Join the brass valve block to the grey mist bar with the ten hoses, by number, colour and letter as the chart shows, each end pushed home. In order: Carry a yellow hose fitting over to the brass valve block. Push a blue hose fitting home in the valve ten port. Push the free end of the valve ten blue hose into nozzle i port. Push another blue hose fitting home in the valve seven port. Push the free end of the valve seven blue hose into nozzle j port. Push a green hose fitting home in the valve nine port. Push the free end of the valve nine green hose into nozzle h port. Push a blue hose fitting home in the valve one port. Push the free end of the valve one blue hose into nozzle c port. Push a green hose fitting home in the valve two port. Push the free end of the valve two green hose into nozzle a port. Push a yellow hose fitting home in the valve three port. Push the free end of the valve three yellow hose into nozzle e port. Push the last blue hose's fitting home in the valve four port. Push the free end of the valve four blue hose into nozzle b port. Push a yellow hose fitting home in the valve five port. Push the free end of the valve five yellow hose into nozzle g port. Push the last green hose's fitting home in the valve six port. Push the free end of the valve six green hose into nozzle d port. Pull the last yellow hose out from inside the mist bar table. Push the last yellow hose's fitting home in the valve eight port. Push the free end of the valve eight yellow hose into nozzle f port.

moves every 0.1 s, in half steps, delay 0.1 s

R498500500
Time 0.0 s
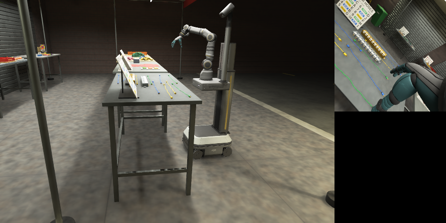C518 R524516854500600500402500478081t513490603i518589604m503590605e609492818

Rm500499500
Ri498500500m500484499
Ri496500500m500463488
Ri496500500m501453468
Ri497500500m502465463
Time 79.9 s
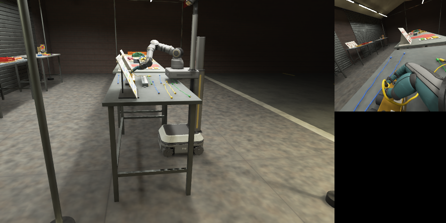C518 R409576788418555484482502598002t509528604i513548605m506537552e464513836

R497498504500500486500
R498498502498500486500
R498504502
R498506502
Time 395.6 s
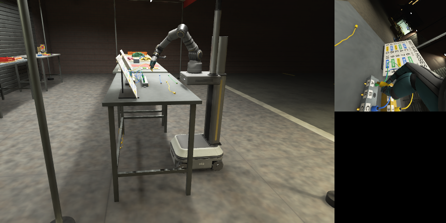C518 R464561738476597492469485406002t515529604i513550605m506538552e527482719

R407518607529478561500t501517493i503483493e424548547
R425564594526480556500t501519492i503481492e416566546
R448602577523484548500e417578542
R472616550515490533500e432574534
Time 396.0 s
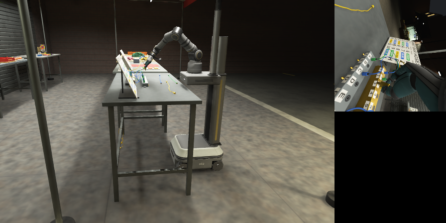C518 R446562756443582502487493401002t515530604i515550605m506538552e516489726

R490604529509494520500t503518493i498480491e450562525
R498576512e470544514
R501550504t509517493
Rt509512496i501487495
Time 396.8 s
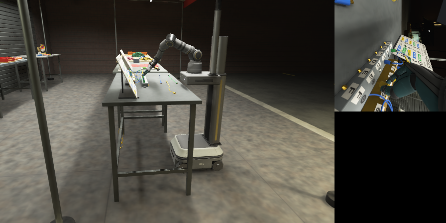C518 R442581762431573504492498400002t518529605i513550605m506538552e505501731

hold
hold
R500500500502500500500
R500502498510500500500t498508498
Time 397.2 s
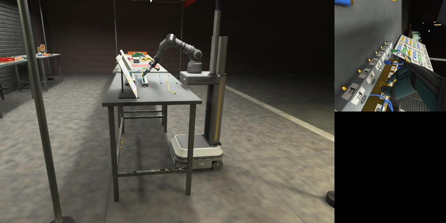C518 R442581762432573504492498400002t517529604i513550605m506538552e505501731

R499506496520500499500
R499508496525500498500
R499508496525500498500
R500508498
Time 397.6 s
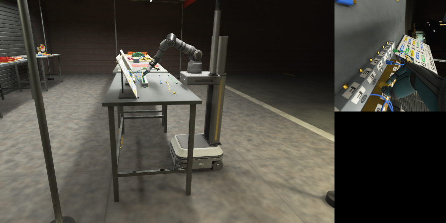C518 R442582762432572509492506400003t515529604i513550605m506538552e507500728

R500510498
R500512500504502499500
R500512500
hold
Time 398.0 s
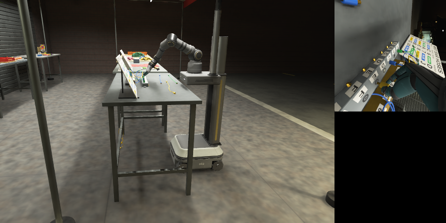C518 R442583762432572514492513401003t515529604i513550605m506538552e507501725

hold
Rt501510497i502489497
Rt501512496i502487496
Rt501514495i502485494
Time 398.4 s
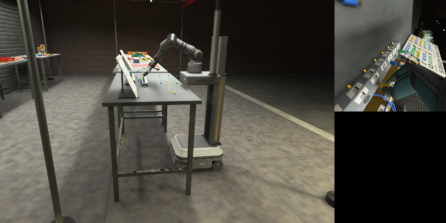C518 R442584762433572515492513401002t514529604i513550605m506538552e507501725

R498504502t501516494i503484493
Rt502519493i504481492
R500502502
R500498500
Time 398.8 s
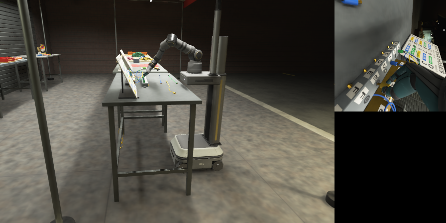C518 R442584762433572515492513401002t514529604i513549605m506538552e507501725

R500496500
R500492500
R500488502t501515494i503484493
R500484502t500509497i502489496
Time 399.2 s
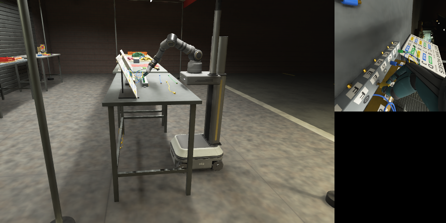C518 R442583762433572515492513401001t514530604i513550605m506538552e508500725

Rt500507498i501491497
Ri501492497
Rt500509497
hold
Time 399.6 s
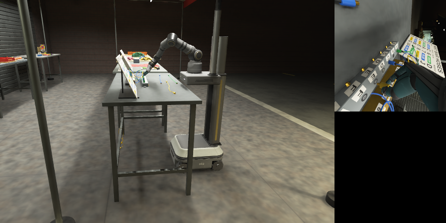C518 R442582762433572515492513401003t514528605i513550605m506538552e508499725

hold
R500500502492500499500
R502502502484500498500
R502504502480500497500
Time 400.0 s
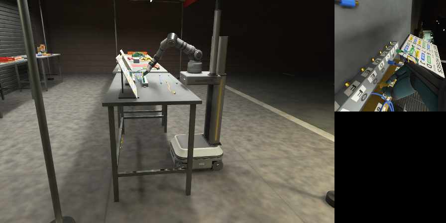C518 R442581762433572515492513401002t514529604i513550605m506538552e508499725

R502504502482500497500
R500508502488498498500
R500510502
R500512500
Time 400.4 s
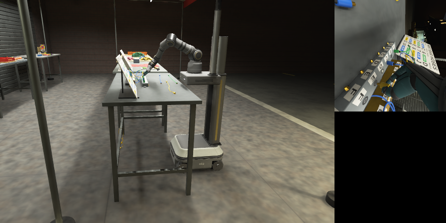C518 R443582762434574509492504400002t514529604i513550605m506538552e506500729

R500512500498500500500
hold
hold
hold
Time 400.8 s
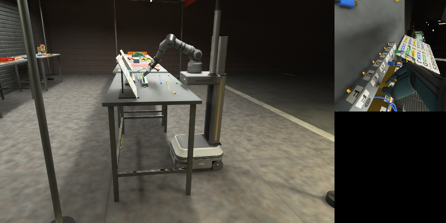C518 R443584762434575507492502400002t513529604i513550605m506538552e505501730

hold
R500506502
R500508502t502509497i502490497
R500512502t502511496i502488496e495512495
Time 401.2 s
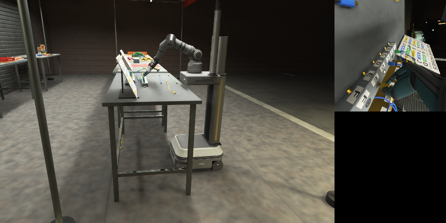C518 R443584762434575507492502400002t513529604i513550605m506538552e505502730

R500514500t502513496i502486495
Rt503515495i503484494
Rt503516494i503482493
Rt504518493i503481492
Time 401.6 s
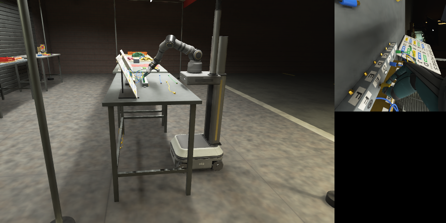C518 R443585762434575507492502400002t512530604i514550605m506538552e505503729

R498506502
Rt505518493i502481491
Rt504513495i496489494
Rt501506498i496498499m500500501
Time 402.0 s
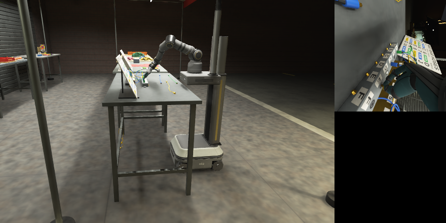C518 R444586762434575507492502400000t512535602i517540601m506538552e504503729

Rt502502500i498503502m500500502
R496500499t502501500i498504502m500499503
R498500500t502496501i498509503m500499505
R500500500t502492501i497515504m500499506
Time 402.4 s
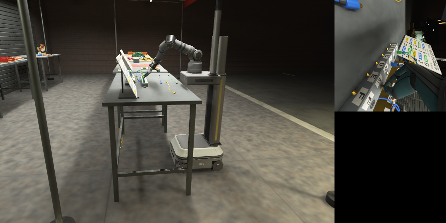C518 R444586762434575507492502400000t510532603i515539601m506537555e504503729

Rt502491501i497516504m500499506
R500500498i497518504m499500505
Ri497519504m499500502
Ri497521504m500501501
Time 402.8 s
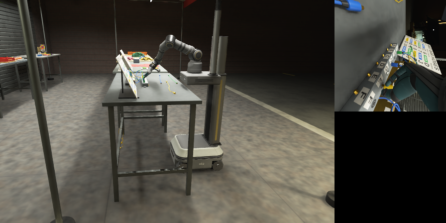C518 R445586763434575507492502400004t512524604i514544602m505536562e504503730

Ri497522504
Ri499511501
Ri500496499
Ri501492499
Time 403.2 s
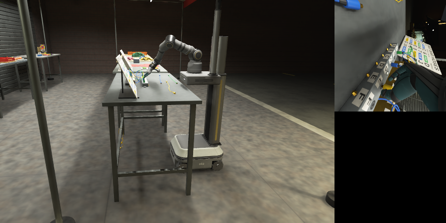C518 R444586762434575507492502400015t512523604i512564606m506537562e504503729

Ri501493499
hold
Ri500498500
Ri500501500
Rt500501500i500498500
Rt501505499i501496499
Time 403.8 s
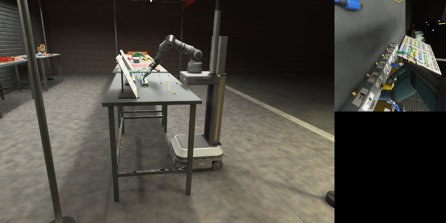C518 R444586762434575507492502400011t512523604i513557605m506537562e505503729

Rt500502500i500498500
Rt500503500i500498500
Rt501507498i501493498m500500498
Rt500501500i500499500m499500500
Rt500505499i500495499m500500499
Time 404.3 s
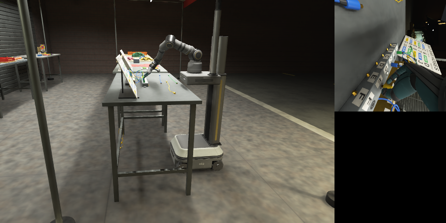C518 R444586762434575507492502400007t513526604i513554605m506537562e505503729

Rt501509497i501491497m500500497
R498498500t501513496i502487496m500500497
R498496502498500500500t499493502i499506502m500500502
R496490501492500497500t499489503i499509503m500499503
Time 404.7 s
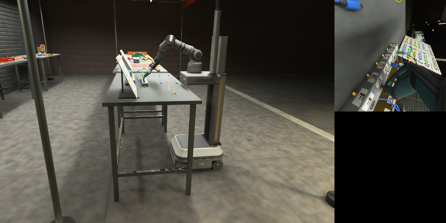C518 R444586762434575507492502400000t514533602i514547603m505537560e505503729

R491484503483500493500t498487503i498510503
R490478502475500490500t499495501i499504501m500500501
R489476504470500487500t500500499i500500499
R491478503473500490500t500502499i500498499
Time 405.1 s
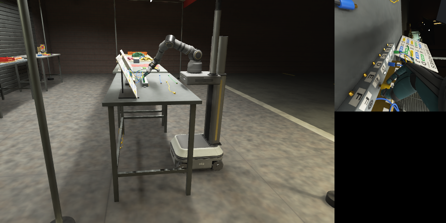C518 R443585762436577502492496400010t512523605i513555606m505536562e504503732

hold
Rt500501500
hold
hold
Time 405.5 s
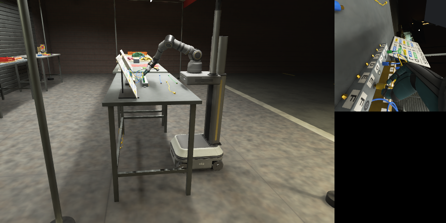C518 R442582762440579493492485401007t512525604i513553605m505536563e503503736

R498500502
R496498501t500504500i500495500
R492498499
Rt500504500
R496498499t500501500
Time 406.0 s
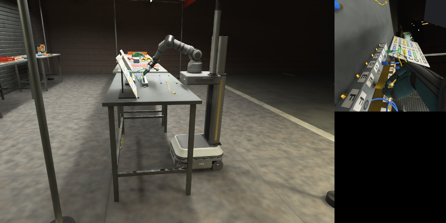C518 R442582762440579493492485402002t512528604i513549605m505536563e503503736

R498498500t501504499i501496499m500500498
Ri501496499m500500497
R500502502
R500506502i500497499m500500497
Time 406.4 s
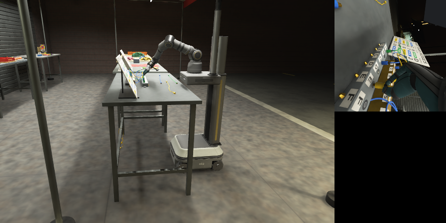C518 R441582762440579493492485401000t513530604i514548605m505537561e503503736

R501512504
R501514504
R500514502m500500499
hold
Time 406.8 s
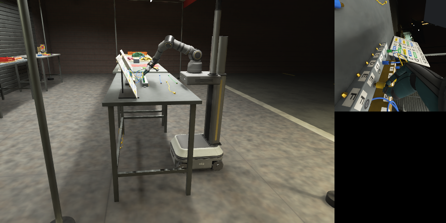C518 R441582762439579493492485402000t511531604i513548605m505537558e503504737

hold
hold
R502510500t502505499i501493498
R506512501
R506516501t503504499
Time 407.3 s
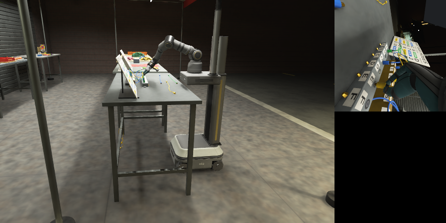C518 R441583762439579493492485402000t511532603i513548605m505537558e502504737

R504518503
R502520502t503504499
R501522504
R499524504
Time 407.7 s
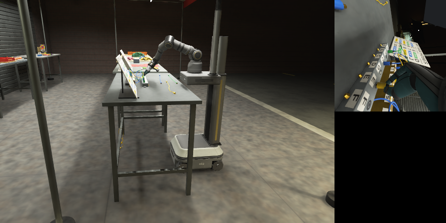C518 R442583762439579493492485402000t510532603i513549606m505537558e502504737

R499526504
hold
hold
R498510502
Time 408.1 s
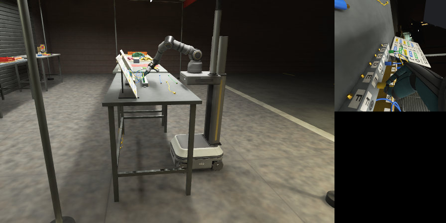C518 R443584763439579492492484402000t510533603i513549606m505537558e502505737

R498504500
R498502500
hold
hold
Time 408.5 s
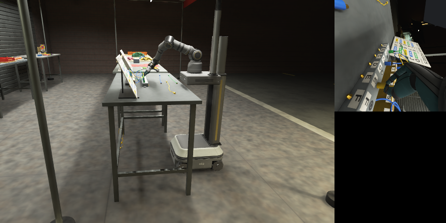C518 R442584762439579493492484402000t510532603i513549606m505537558e502505737

hold
R498502502
R498498502t503500500i501496499m500500501
Rt502494501i500504500m500499503
R500496500t502490501i500508500m500500505
R502496500t501490501i499509500
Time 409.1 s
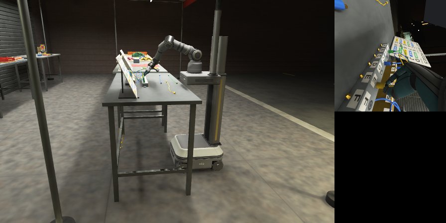C518 R442584762440579493492485402000t511531604i514549606m505536559e502504737

R504492501t501493500
R510484501t500497500
R517472507i500501500
R532442527500504500500e519466495
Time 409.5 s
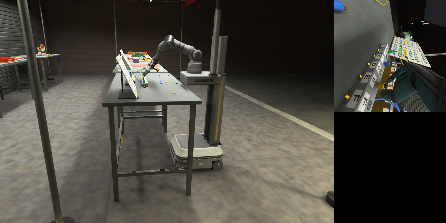C518 R443583763440579493492485402013t513521604i513557606m505537563e503503737

R547420553502512498500e526452500
R568424587502526498500e527450510
R588450616505540497500e521458523
R601482632505554497500e513472532
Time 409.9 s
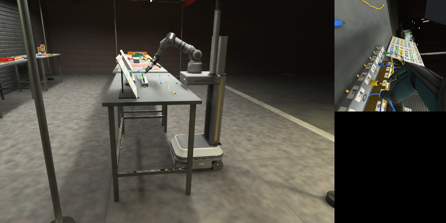C518 R449573769440580497487486402014t512521604i513558606m505537563e506497737

R606504641507564497500e507484537
R601514647509568497500e500496542
R595520652509570495500e495506550
R579522659509570495500e489516559
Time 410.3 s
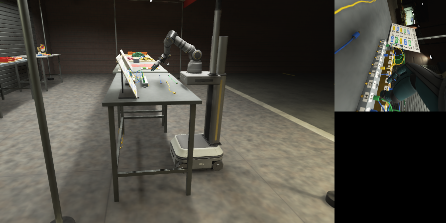C518 R462571788442580514462488408014t512521605i513558606m505537563e508494742

R566522666509572495500e488524565
R545522673509572495500e486530567
R530520676509572495500e486536565
R511520680509572495500e487542563
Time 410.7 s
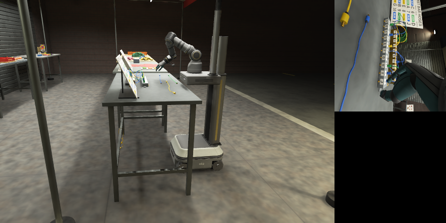C518 R475575816455580540428494431014t512521605i513558606m505537563e506497751

R501520682509572495500e489548561
R491520683509570495500e491554563
R485520682510568498500e496558568
R483524679509560497500e502568579
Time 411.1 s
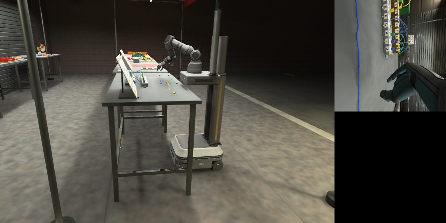C518 R477578844476579556407498462014t512521605i513558606m505537563e504504762

R484530672508550499500e511576589
R489536644506534499500
R494536608
R496534568
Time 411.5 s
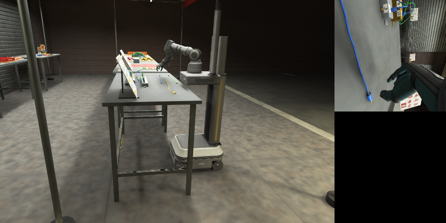C518 R476582871494577563401501490014t512521605i513558606m505537563e505514775

R496528538
R495518518
hold
hold
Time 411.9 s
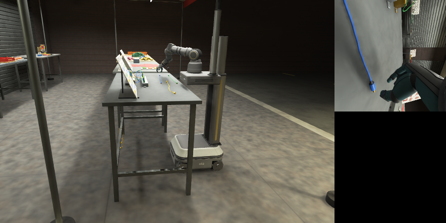C518 R476587880496577564400501493014t512521605i513558606m505537563e507520782

R498500500
hold
R498500500500502500500
hold
hold
